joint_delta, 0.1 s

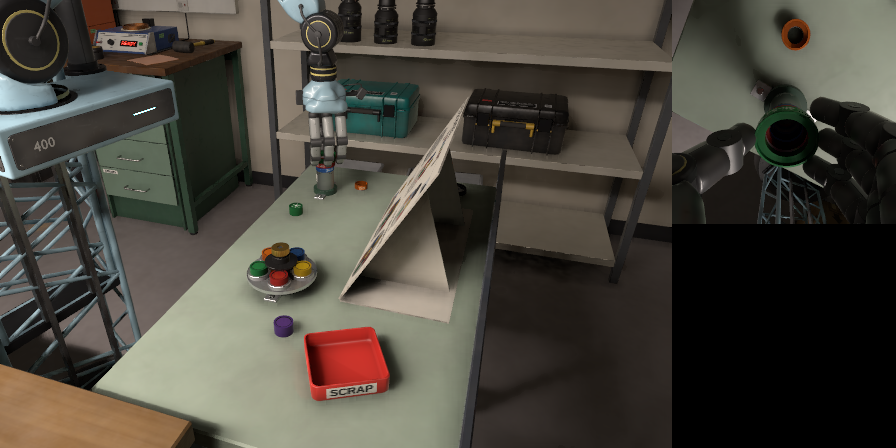R joints -90 46 -38 115 49 36 68, 358 504 105, 0 0 -100, 65 -76 0, 54, tips 0 -37 176, 30 31 177, 0 40 178, -30 30 177. Torso joints 629. Camera 960 -489 553, -44 76 -49, 87 50 -1

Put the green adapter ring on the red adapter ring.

R468524453499551530695485t500505499i500501500m500491499r500500500
